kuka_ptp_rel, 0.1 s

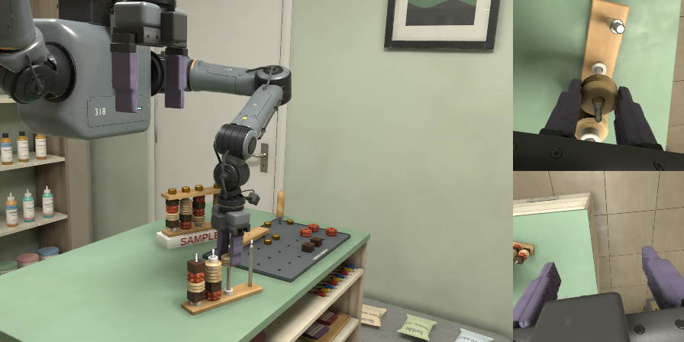R joints -30 147 25 78 -81 50 110, 511 -428 515, 0 0 -100, 0 -100 0, 94. L joints 89 12 -116 103 -65 -6 65, 389 37 110, 0 0 -100, 91 -41 0, 38. Torso joints 656. Base. Camera 926 -977 563, -41 89 -20, 90 43 4

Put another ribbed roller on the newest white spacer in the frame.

R: PTP_REL {A1 0.05, A2 0.03, A3 0.00, A4 0.01, A5 -0.06, A6 0.06, A7 -0.02}
L: PTP_REL {A1 -1.28, A2 -0.17, A3 -0.51, A4 -1.10, A5 0.67, A6 -0.82, A7 -0.86}
L: GRIP(1.4)
